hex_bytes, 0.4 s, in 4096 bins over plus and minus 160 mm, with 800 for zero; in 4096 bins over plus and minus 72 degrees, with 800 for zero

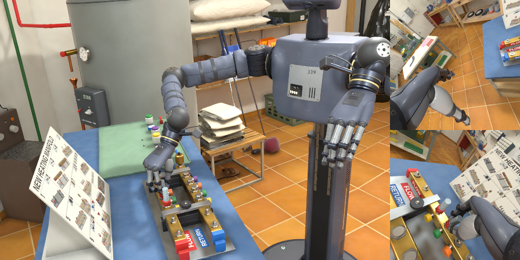R -145 589 993, 0 100 -8, -69 -6 -72, 7, tips 15 35 124, 25 56 126, 6 58 124, -10 43 56, -22 42 50. L 292 375 739, 0 100 0, 70 0 71, 96, tips 15 12 123, 21 -106 124, 4 -106 125, -13 -107 122, -28 -104 102. Base. Camera 682, -3 38 93, 100 8 0

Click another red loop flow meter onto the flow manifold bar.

80280B788800800800FFF7EC77484681185182580883281F800800800800800800800800800800800800000800800800800800800800800800800800800800800800800800801
